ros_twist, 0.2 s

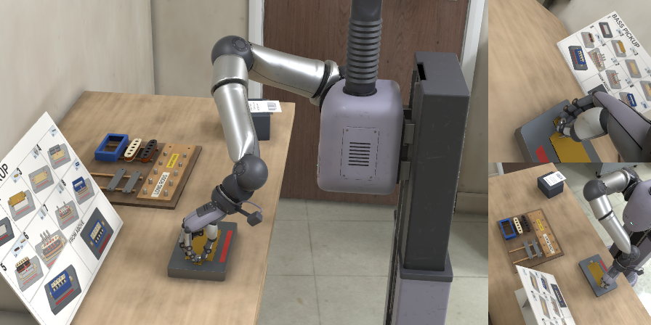R 354 204 892, 5 0 -100, 96 28 5, 7, tips 13 29 105, 21 49 106, 6 48 105, -8 36 47. Base. Camera 120 1548 1809, 9 -88 -46, -99 -11 1

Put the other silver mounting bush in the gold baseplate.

twist: {linear: {x: -0.001, y: -0.002, z: 0.044}, angular: {x: 0.00, y: 0.00, z: 0.00}}
gripper: {position: 0.015}
thumb: {thumb_x: 0.000, thumb_y: -0.016, thumb_z: 0.000}
index: {index_x: -0.003, index_y: 0.016, index_z: 0.000}
middle: {middle_x: 0.000, middle_y: 0.019, middle_z: 0.000}
ring: {ring_x: 0.000, ring_y: -0.003, ring_z: 0.010}
cmd_vel: {linear: {x: 0.000, y: 0.000}, angular: {z: 0.00}}
